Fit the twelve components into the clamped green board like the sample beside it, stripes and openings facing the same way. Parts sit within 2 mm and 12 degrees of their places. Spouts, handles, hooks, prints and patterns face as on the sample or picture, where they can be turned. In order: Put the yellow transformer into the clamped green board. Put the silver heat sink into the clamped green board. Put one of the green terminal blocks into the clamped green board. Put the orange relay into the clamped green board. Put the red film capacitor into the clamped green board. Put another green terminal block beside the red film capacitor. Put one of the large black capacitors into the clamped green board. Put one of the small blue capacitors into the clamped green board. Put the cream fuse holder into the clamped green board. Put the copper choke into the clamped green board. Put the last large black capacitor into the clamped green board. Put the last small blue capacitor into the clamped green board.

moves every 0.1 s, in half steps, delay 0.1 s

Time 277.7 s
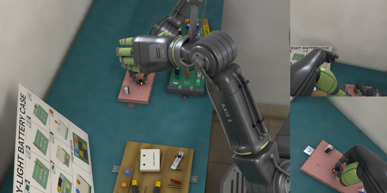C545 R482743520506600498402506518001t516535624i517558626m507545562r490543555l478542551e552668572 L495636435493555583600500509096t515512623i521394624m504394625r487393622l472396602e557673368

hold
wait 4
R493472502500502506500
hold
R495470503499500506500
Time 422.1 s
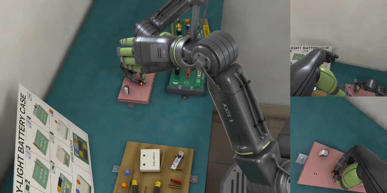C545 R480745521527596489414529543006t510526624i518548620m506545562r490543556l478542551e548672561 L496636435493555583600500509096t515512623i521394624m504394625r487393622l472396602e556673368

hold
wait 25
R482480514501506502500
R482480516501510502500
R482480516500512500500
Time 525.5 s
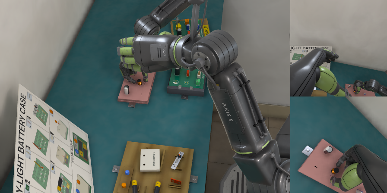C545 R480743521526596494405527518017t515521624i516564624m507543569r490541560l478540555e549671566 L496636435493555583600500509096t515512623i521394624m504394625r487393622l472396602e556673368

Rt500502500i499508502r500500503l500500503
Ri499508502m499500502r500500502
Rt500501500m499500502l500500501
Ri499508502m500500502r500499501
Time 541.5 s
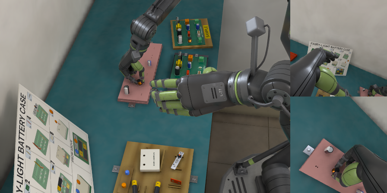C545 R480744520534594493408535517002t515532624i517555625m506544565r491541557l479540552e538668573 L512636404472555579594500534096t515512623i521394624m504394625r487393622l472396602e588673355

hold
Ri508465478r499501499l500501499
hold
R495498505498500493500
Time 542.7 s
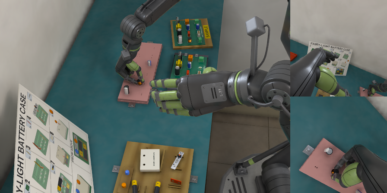C545 R479744520546588490413547516005t515529625i517551624m506545563r490543556l478542551e537670568 L512636404472555579594500534096t515512623i521394624m504394625r487393622l472396602e588673355

R490498506500500494500
R488498507499500487500
R486500507498500485500
R486500507497502487500i506471483
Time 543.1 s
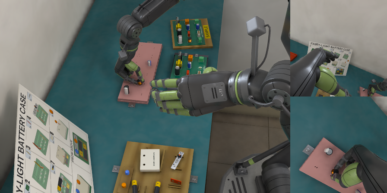C545 R479745521551585490416552516005t515528625i517551624m506545563r490543556l478542551e536671565 L512636404472555579594500534096t515512623i521394624m504394625r487393622l472396602e588673355

R488498507498502493500
R488496507499500498500i505474484
hold
Rt507548476i505475485
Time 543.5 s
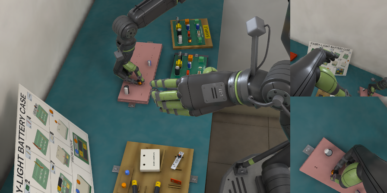C545 R478745521555582489419557515006t515526625i517549623m506545563r490543556l478542551e535672562 L512636404472555579594500534096t515512623i521394624m504394625r487393622l472396602e588673355

hold
R488496507
R485496509499502498500
R484496508
R481496510t505548477i507470479
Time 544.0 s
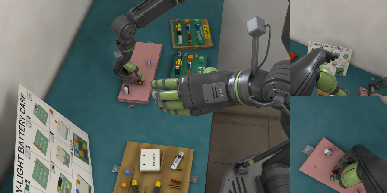C545 R478745521556582488420558515007t516525625i518548623m506545563r490543556l478542551e535673562 L513636404472555579594500534096t515512623i521394624m504394625r487393622l472396602e588673355

hold
hold
hold
hold
R479494509
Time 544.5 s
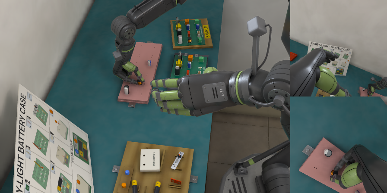C545 R478745521557582488420558515007t515524626i518547622m506545563r490543556l478542551e534673561 L513636404472555579594500534096t515512623i521394624m504394625r487393622l472396602e588673355

hold
R477494511500502500500
hold
hold
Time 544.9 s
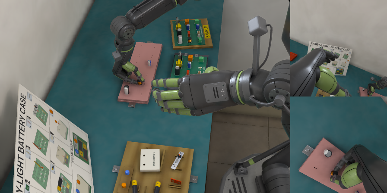C545 R478745521557581489420558515008t515523626i518546622m506545563r490543556l478542551e534673560 L513636404472555579594500534096t515512623i521394624m504394625r487393622l472396602e588673355

R477494511
R474494512
R472494512
R472494512i506474481
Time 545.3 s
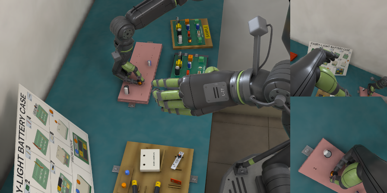C545 R477746521557581489420559515009t515521626i518545622m506545563r490543556l478542551e534674559 L513636404472555579594500534096t515512623i521394624m504394625r487393622l472396602e588673355

Ri506475482
R474494512
hold
R474494512
hold
R474494512
R472494512
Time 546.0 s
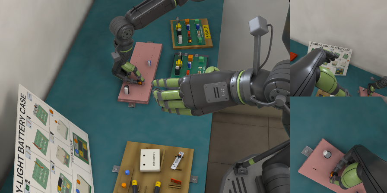C545 R477746521557581489420559515009t515520626i518543621m506545563r490543556l478542551e534674558 L513636404472554579594500534096t515512623i521394624m504394625r487393622l472396602e588673355

hold
R470494513t506554476
hold
hold
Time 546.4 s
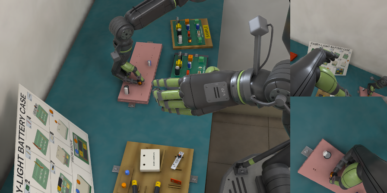C545 R477746521558581489420559515010t515519626i519542620m506545563r490543556l478542551e534674558 L513636404472555579594500534096t515512623i521394624m504394625r487393622l472396602e588673355

R472494512500502502500
Ri505479484
hold
R474492514
R472492514499502504500
hold
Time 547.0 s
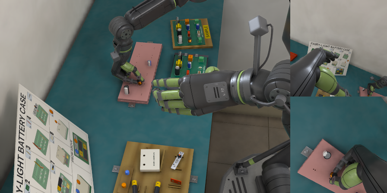C545 R477746521558581488420559514010t515518626i519541620m506545563r490543556l478542551e534674558 L513636404472554579594500534096t515512623i521394624m504394625r487393622l472396602e588673355

R472492514501502504500
hold
hold
hold
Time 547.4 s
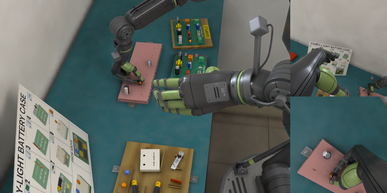C545 R477746521557582489420558514010t515518626i519540620m506545563r490543556l478542551e534674558 L513636404472554579594500534096t515512623i521394624m504394625r487393622l472396602e588673355

hold
hold
hold
hold
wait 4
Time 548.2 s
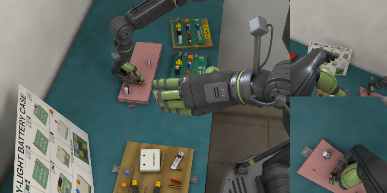C545 R477746521557582489420558514010t515518626i519540620m506545563r490543556l478542551e534674558 L513636404472554579594500534096t515512623i521394624m504394625r487393622l472396602e588673355

hold
hold
hold
hold
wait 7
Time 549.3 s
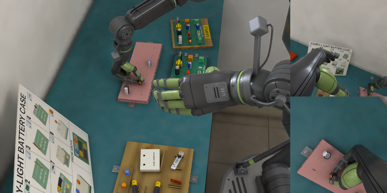C545 R477746521557582489420558514010t515518626i519540620m506545563r490543556l478542551e534674558 L513636404472554579594500534096t515512623i521394624m504394625r487393622l472396602e588673355

hold
hold
hold
hold
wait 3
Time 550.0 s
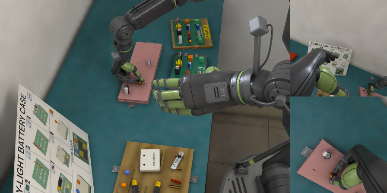C545 R477746521557582489420558514010t515518626i519540620m506545563r490543556l478542551e534674558 L513636404472554579594500534096t515512623i521394624m504394625r487393622l472396602e588673355

hold
hold
R472494514
hold
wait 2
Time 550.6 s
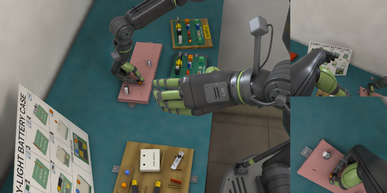C545 R476746521557582489420558514010t515518626i519540620m506545563r490543556l478542551e534674558 L513636404472554579594500534096t515512623i521394624m504394625r487393622l472396602e588673355

hold
hold
hold
hold
hold
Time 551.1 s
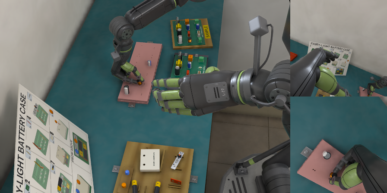C545 R476746521557582489420558514010t515518626i519540620m506545563r490543556l478542551e534674558 L513636404472554579594500534096t515512623i521394624m504394625r487393622l472396602e588673355

hold
hold
hold
hold
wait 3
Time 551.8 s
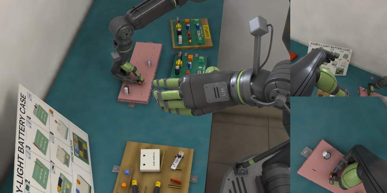C545 R476746521557582489420558514010t515518626i519540620m506545563r490543556l478542551e534674558 L513636404472554579594500534096t515512623i521394624m504394625r487393622l472396602e588673355

hold
R472494514
hold
hold
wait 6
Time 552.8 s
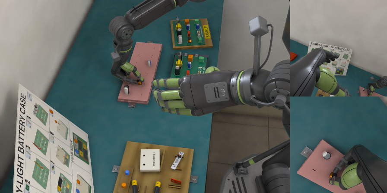C545 R476746521557582489420558514010t515518626i519540619m506545563r490543556l478542551e534674558 L513636404472554579594500534096t515512623i521394624m504394625r487393622l472396602e588673355

hold
hold
hold
hold
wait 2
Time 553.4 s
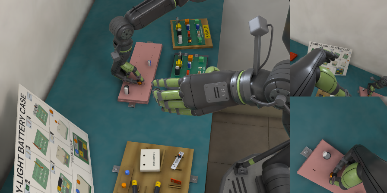C545 R476746521557582489420558514010t515518626i519540619m506545563r490543556l478542551e534674558 L513636404472554579594500534096t515512623i521394624m504394625r487393622l472396602e588673355

hold
R469494515
R469494515500502500500
hold
R472494514
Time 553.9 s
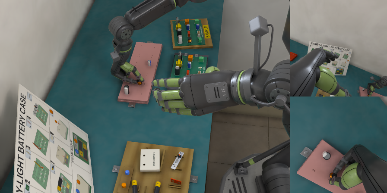C545 R476746521557581489420558514010t515517626i519539619m506545563r490543556l478542551e534674557 L513636404472554579594500534096t515512623i521394624m504394625r487393622l472396602e588673355

hold
hold
hold
hold
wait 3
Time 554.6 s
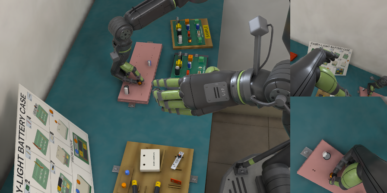C545 R476746521558581489420559514010t515517626i519539619m506545563r490543556l478542551e533674557 L513636404472554579594500534096t515512623i521394624m504394625r487393622l472396602e588673355

hold
hold
hold
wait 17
R472494514499504504500
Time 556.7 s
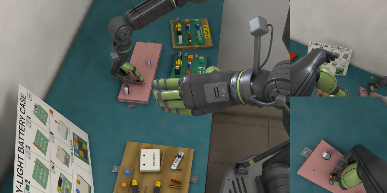C545 R476746521558581489420559514010t515517626i519539619m506545563r490543556l478542551e533674557 L513636404472554579594500534096t515512623i521394624m504394625r487393622l472396602e588673355

hold
hold
R472494514501502504500
hold
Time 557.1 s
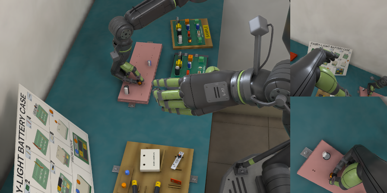C545 R476746521557581488420558514010t515517626i519539619m506545563r490543556l478542551e534674557 L513636404472554579594500534096t515512623i521394624m504394625r487393622l472396602e588673355

hold
R472494514500502502500
hold
hold
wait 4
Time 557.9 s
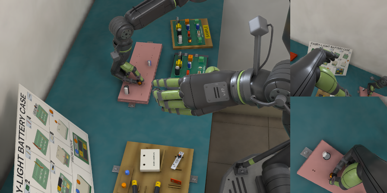C545 R476746521557582489420558514010t515517626i519539619m506545563r490543556l478542551e534674558 L513636404472554579594500534096t515512623i521394624m504394625r487393622l472396602e588673355

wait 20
R472496514
hold
R471496516
hold
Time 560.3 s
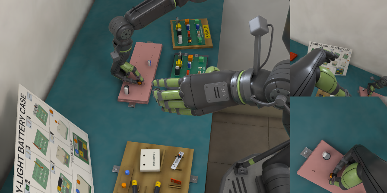C545 R476746521557582489420558514011t515516626i519539619m506545563r490543556l478542551e534674558 L513636404472554579594500534096t515512623i521394624m504394625r487393622l472396602e588673355

hold
hold
hold
Ri504482486
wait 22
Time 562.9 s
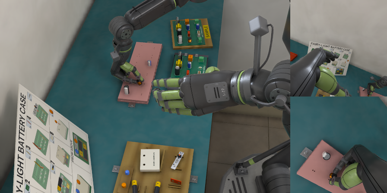C545 R476746521557582489420558514011t515516626i519539619m506545563r490543556l478542551e534674557 L513636404472554579594500534096t515512623i521394624m504394625r487393622l472396602e588673355

hold
hold
hold
R472496514500502500500
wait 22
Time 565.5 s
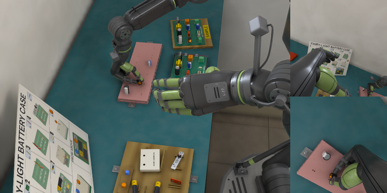C545 R476746521557581489420559514011t515516626i519539619m506545563r490543556l478542551e533675557 L513636404472554579594500534096t515512623i521394624m504394625r487393622l472396602e588673355

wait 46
R474496514
hold
hold
hold
hold
hold
hold
hold
hold
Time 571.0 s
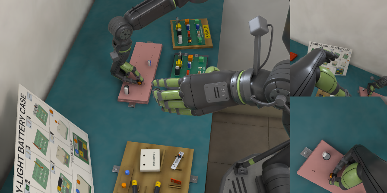C545 R476746521557581489420559514011t515516626i519539619m506545563r490543556l478542551e534675557 L513636404472554579594500534096t515512623i521394624m504394625r487393622l472396602e588673355

hold
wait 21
R472498514
hold
hold
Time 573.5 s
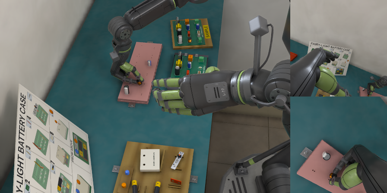C545 R476746521557581489420559514011t515516626i519538619m506545563r490543556l478542551e533675557 L513636404472554579594500534096t515512623i521394624m504394625r487393622l472396602e588673355

hold
hold
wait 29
R474496514
hold
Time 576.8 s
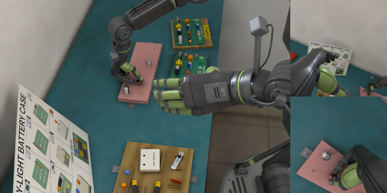C545 R476746521557581489420559514011t515516626i519538619m506545563r490543556l478542551e533675556 L513636404472554579594500534096t515512623i521394624m504394625r487393622l472396602e588673355

hold
hold
hold
hold
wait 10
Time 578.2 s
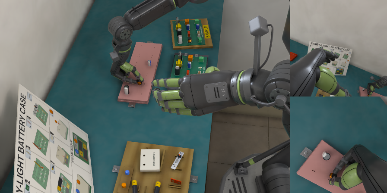C545 R476746521557581489420559514011t515516626i519538619m506545563r490543556l478542551e534675557 L513636404472554579594500534096t515512623i521394624m504394625r487393622l472396602e588673355

hold
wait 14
R476494513
R481494510
R485494509e496488499
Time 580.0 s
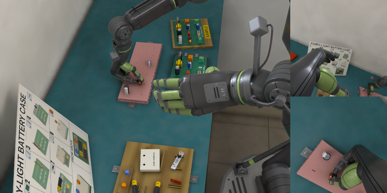C545 R476746521557581489420558514010t515517626i519539619m506545563r490543556l478542551e534675557 L513636404472555579594500534096t515512623i521394624m504394625r487393622l472396602e588673355

R488492507500502500500
hold
hold
R487494509
hold
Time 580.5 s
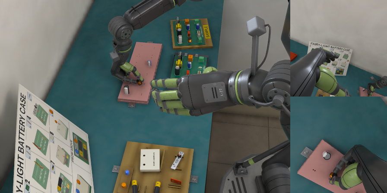C545 R476746521558581488420559515010t515518626i519540619m506545563r490543556l478542551e533673558 L513636404472555579594500534096t515512623i521394624m504394625r487393622l472396602e588673355

hold
R490494508
R492492506
R495492505
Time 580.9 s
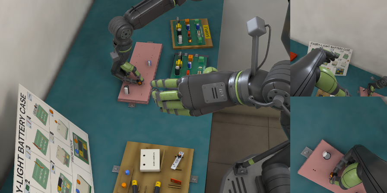C545 R476746521557581488420559515009t515519626i519541620m506545563r490543556l478542551e534673558 L513636404472555579594500534096t515512623i521394624m504394625r487393622l472396602e588673355

R497494503i505478484
hold
Rt506552477i505476483
R497494505
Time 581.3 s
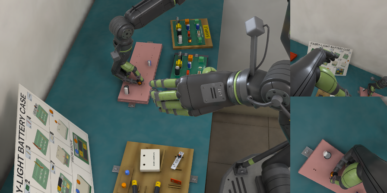C545 R477745521557581488420558515008t514521626i518542620m506545563r490543556l478542551e534673559 L512636404472555579594500534096t515512623i521394624m504394625r487393622l472396602e588673355

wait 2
R497494505
Ri506475481
R499494504
hold
Rt508551477i505476482
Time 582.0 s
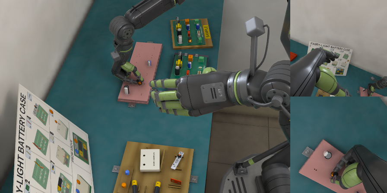C545 R477745520557581488420558515008t513522626i518543621m506545563r490543556l478542551e534672560 L512636404472555579594500534096t515512623i521394624m504394625r487393622l472396602e588673355

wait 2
R501498502
hold
R501498502
hold
R501498502500500500500
hold
